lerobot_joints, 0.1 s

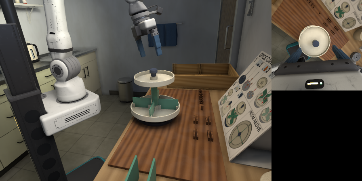R joints 60 -1 115 0 52 132, 275 -378 302, 11 -20 -97, -22 -96 17, 110. Torso joints 469. Base. Camera -226 -860 428, 60 71 -38, 74 -67 -8
{"j1.pos": 60.2, "j2.pos": -0.8, "j3.pos": 115.4, "j4.pos": -0.3, "j5.pos": 52.3, "j6.pos": 132.1, "grip.pos": 100, "t1.pos": 468.8, "forward.pos": 0.0, "left.pos": 0.0, "turn_left.pos": 0.0}

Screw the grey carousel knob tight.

{"j1.pos": 60.3, "j2.pos": -9.5, "j3.pos": 121.6, "j4.pos": 0.0, "j5.pos": 44.7, "j6.pos": 131.9, "grip.pos": 100, "t1.pos": 468.8, "forward.pos": 0.1, "left.pos": 0.0, "turn_left.pos": 0.0}
